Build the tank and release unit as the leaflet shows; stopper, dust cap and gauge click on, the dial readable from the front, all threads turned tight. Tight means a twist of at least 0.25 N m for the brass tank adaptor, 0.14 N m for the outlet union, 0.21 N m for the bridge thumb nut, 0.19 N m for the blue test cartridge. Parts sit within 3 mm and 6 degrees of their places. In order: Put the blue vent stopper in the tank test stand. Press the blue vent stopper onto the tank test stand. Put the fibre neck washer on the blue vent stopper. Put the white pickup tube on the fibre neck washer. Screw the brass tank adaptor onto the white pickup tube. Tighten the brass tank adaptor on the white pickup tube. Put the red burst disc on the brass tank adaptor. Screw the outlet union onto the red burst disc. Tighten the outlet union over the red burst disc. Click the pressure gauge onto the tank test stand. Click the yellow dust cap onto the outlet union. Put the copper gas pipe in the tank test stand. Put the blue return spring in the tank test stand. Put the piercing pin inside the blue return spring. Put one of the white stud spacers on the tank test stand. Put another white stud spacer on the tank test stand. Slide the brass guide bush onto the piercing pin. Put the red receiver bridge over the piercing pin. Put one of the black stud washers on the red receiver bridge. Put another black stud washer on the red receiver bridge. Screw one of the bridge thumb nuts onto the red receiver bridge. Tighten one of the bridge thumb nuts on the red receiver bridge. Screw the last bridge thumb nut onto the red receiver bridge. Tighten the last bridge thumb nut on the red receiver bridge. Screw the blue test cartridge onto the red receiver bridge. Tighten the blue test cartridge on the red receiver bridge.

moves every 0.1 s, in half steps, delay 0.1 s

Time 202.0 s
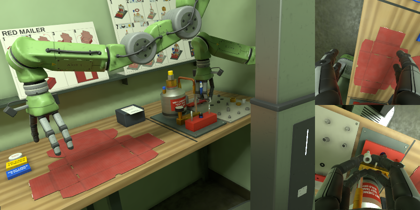C518 R550585515501600500443501418011t519487646i518514646m482505643r482494643e624541508 L417569407500600500426500568126t518574647i518426647m482426647r482574647e487512439

R502500501
hold
hold
R502500501
R502502501
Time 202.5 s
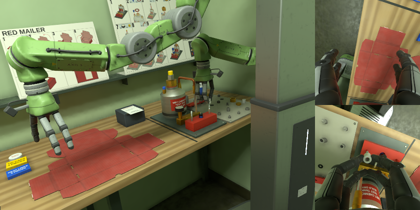C518 R550586515500600500442500418011t519487646i518514646m482505643r482494643e625541508 L417569407500600500426500568126t518574647i518426647m482426647r482574647e487512439

R504510501
R502518501
R502526501
R502532501
